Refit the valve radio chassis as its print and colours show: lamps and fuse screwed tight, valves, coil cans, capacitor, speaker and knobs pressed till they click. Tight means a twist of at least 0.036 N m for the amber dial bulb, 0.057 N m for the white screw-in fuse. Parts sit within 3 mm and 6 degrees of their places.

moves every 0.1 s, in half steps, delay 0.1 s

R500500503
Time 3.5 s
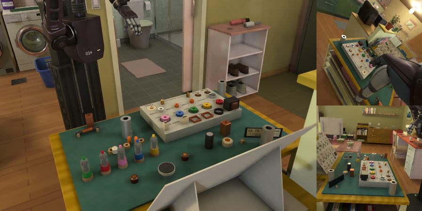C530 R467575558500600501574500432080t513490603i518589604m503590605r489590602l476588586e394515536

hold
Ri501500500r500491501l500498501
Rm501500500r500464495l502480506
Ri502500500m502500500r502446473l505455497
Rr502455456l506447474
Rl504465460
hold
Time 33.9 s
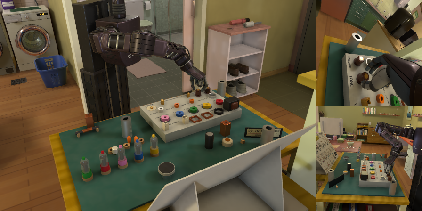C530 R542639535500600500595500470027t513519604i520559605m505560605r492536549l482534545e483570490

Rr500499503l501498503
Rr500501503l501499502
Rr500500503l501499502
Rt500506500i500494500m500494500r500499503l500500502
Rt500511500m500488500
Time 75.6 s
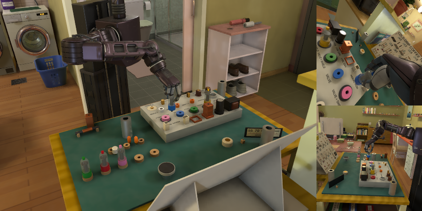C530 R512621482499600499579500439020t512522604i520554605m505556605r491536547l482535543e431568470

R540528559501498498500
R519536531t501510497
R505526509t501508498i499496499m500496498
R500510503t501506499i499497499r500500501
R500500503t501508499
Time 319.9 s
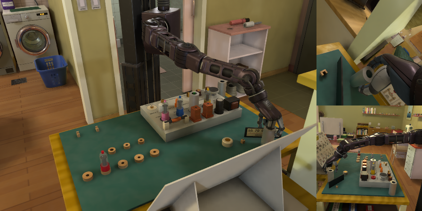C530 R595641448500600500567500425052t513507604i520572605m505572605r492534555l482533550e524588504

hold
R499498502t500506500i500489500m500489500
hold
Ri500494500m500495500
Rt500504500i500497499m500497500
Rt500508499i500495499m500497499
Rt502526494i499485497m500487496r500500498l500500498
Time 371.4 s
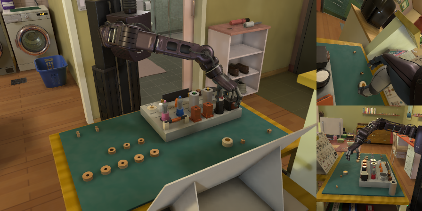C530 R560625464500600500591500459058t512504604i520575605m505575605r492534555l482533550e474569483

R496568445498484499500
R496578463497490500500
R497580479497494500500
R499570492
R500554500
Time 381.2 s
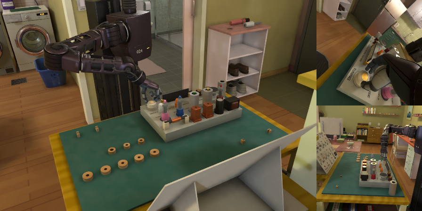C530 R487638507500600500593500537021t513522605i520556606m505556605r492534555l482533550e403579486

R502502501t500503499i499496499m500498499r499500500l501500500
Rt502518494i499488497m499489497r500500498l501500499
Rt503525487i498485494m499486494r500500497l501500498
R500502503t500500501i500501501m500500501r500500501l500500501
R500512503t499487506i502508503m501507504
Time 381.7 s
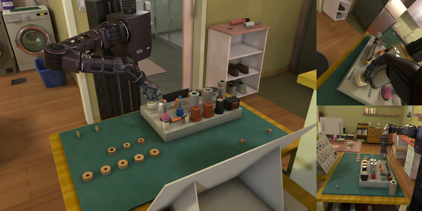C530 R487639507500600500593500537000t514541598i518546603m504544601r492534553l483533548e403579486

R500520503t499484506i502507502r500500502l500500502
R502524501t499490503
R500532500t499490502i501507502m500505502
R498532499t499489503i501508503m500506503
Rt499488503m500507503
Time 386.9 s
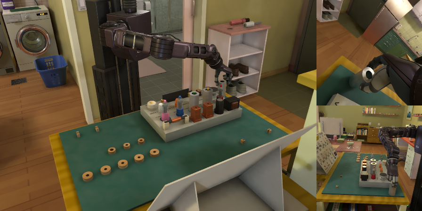C530 R574641552500600500593500537045t513512605i520569605m505570605r492534555l482533550e501579504

Rt500504500i500495500m500495500
Rt500504500
Rt500504500i500495500m500495500
Rt500509498i500495499m500496499r500500499
Rt502528492i499486497m500487496r500500498l501500498
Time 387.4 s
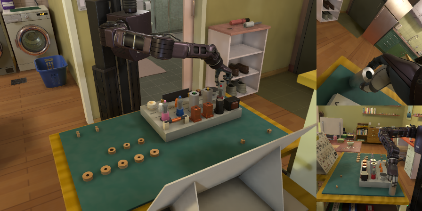C530 R574641552500600500593500537037t513514605i520564605m505564605r492534556l482533550e501579504

Rt505542481i498479494m499481492
Rt505540482m499481493r500500497
R499484502t504537484m499480493l501500498
R499458502t503532489i498482496m500483495r500500498
R499430502t502526492i498485497m501486497r500500498l500500498
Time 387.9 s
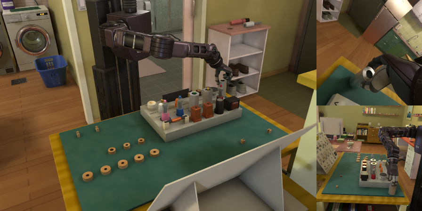C530 R574637551500600500593500537033t513517604i521564605m504563605r492534552l483533547e501577503

R497412503t502519495i498489498m501490498r500500498l500500498
R491404498t501514497i498491499m501493498r500500498e488442493
R485404490t501510498i499493499m500494498r500500498l500500498e479440488
R473410476t501508499i499495499m500496499r500500498e467444478
R456418462t501507499r500501498l500501499
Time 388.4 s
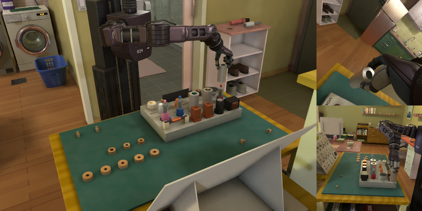C530 R571614549500600500593500537035t513515604i520563605m505564605r492534550l482533545e496563500

R441436446t501511498i499494499m500495499l500501499
R430456435t501517496i499492498m500493498
R419476426t502524494i499488498m500489497r500501499l500501499
R416490423t502526493i498487498m500488497e404498444
R415498420
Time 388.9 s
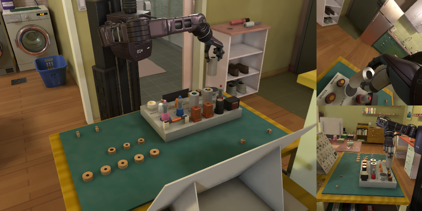C530 R553604531501600500593499537034t513516604i520563605m505563605r492535548l482534543e475558486

R415500420t502525493i498487497r499501499
R413500421t502522494i499488497m500489497
R414502422t501519495i499489498m500491497
R414502422t501517496i499491498m500492497e394518481
R415502420t501516497i499492499m500493498e395518489
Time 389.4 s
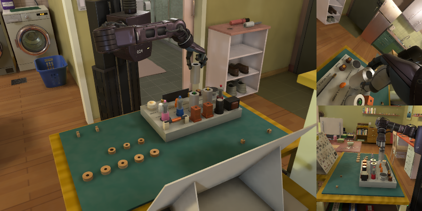C530 R531604510501600500593499537034t513516604i520563605m505563605r491536547l482535543e448563477

R415500420t501515497e394520496
R414500422
R417498422
R418500423
R430504435
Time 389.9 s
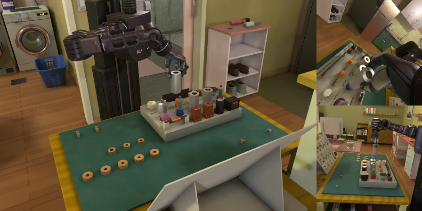C530 R509604489501600500593499537035t513515604i520563605m505563605r491536547l482535543e423569478

R450512454t501517497i498491498
R470514473
hold
R498502499t502518496m501492498
Rt502519496
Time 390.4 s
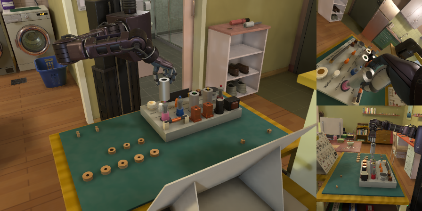C530 R502606482501600500593499537035t513515605i520563605m505563605r491536547l482535543e416572480

Ri499490498
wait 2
R503500503
hold
R502500504
hold
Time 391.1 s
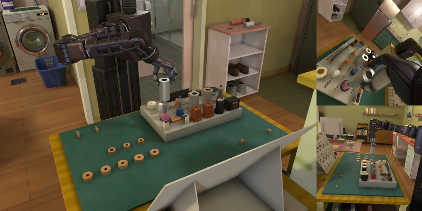C530 R502606482500600500593500537035t513515605i520563605m506563605r491536547l482535543e416572480

hold
R500520503
R500544503
R502560501
R502566501
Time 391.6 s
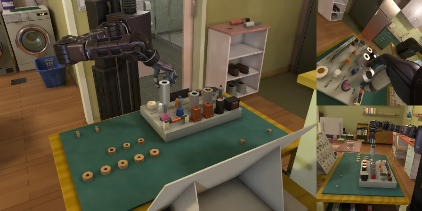C530 R502612483500600500593500537035t513515605i520563605m506563605r491536547l482535543e416574480

R500564503e499510502
R500554503
R500538503
R500530503
R502524501
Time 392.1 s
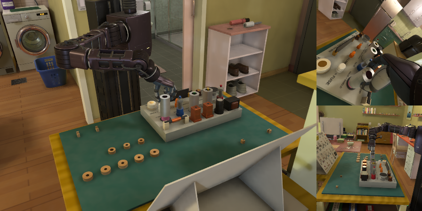C530 R502626483500600500593500537035t513515605i520563605m506563605r491536547l482535543e416576480

R502522501
R500522503
R499526502
hold
R500514500
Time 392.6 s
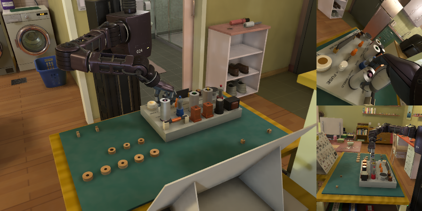C530 R502631483501600500593499537034t513515605i520563605m506563605r491536547l482535543e416578480

Rt501520495m500492498
hold
Rt501516497i499493499m500493499
Rt500505500i500497500m500498500
R502506501t500499500i500501500m500501500
Rt500497500i500503500m500503500
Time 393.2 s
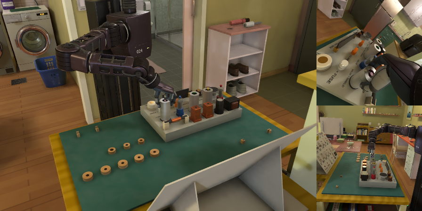C530 R502631483501600500593499537036t513515605i520563605m505564605r491536547l482535543e416578480

R500498503t500496500i500504500m500504500
R499484502
R499468502t500497500r500499501l500500501
R500462503t500499500r500498503l500499503
R500464503r500499505
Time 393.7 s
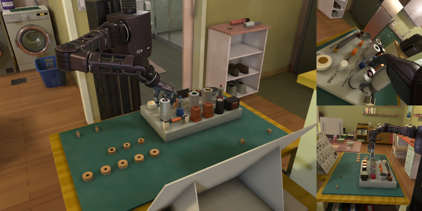C530 R502628482500600500593500537044t513510605i520567605m505568605r491535548l482535544e416577480

R500478503l501499504
Rr500500502l501499503
Rr500500502l501499503
Ri500501500
Rt499506500i500494500m500494500r500500503l500500502
R502500501t499512500i500488500m500488500
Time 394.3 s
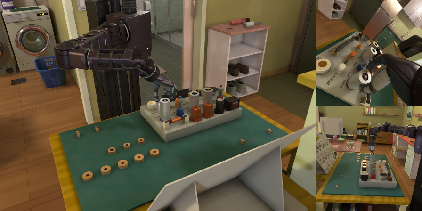C530 R502624483500600500593500537044t513510605i520568605m505568605r491534553l482533549e416576480

R502502501
Rt500506499i499497500m500498500
R499502502t501505498i499501499m500499498r500500499l500500499
Rt501505498i499501499m500499498r500500498l500500498
Rt501506499m500497499
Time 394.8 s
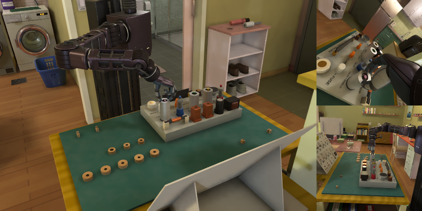C530 R502624482500600500593500537026t512520604i520559605m506561605r491534555l482533550e416576480

R502502501t501507499i500498500r500500498l501501498
R502504501t501508499i500497500m500495499
R502514501t501509498
R500524503t501510497i499496499m499495498r500500499l500500499
R499532502t501512497m499494498
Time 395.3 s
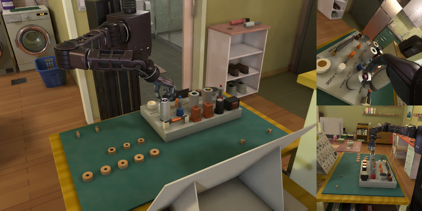C530 R502625483501600500593499537026t512521604i520559605m506561605r491534552l482534547e416577480

R500532500t502513497i499495499
R499532502t502514496m500493498
Rt503515496i500494499
Rt503516496i500493499m500492498r500501499
Rt503518495m500491497l500500499
R498528499
R498516499t502510498i500498500m500497499r500500501l501500500
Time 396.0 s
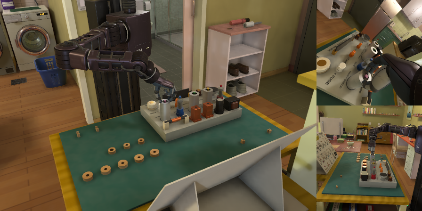C530 R502626483502600499593499537026t512521603i519559604m505561605r492535551l482534546e416577480

R500498500t501495501i500509501m500507500r500499503l501499502
R500476500t501484501i501516501m500514501r500499504
R502452501t501480501i501517501m500515501r500499503l500499502
R500428503t500485500i500510500m500510500r500500502
R501420506m500503500l500500501e502472501
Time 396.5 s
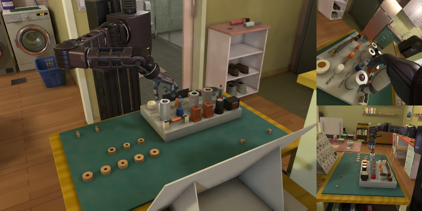C530 R502617482500600500593500537058t513504605i520575606m505575606r492534555l482532549e415575480

R500424503500496500500l500500501
R502438501500492500500
R503462500500488500500
R503486503500488500500
R503498503500492500500
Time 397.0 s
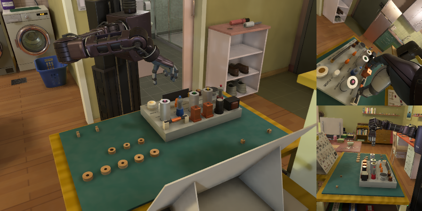C530 R502604482501600500590499544060t512503604i520576605m505575606r492534555l482532549e417571479

R500502503500496500500
hold
R500500503
hold
hold
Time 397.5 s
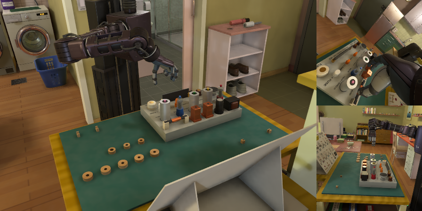C530 R502604482501600500589499545060t512503604i520576605m505575606r492534555l482532549e418571479

hold
hold
hold
hold
hold
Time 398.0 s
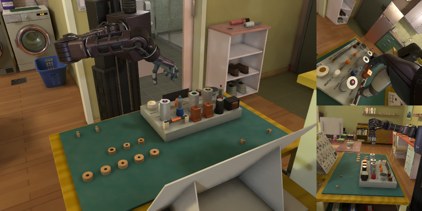C530 R502604482501600500589499545060t512503604i520576605m505575606r492534555l482532549e418571479

done
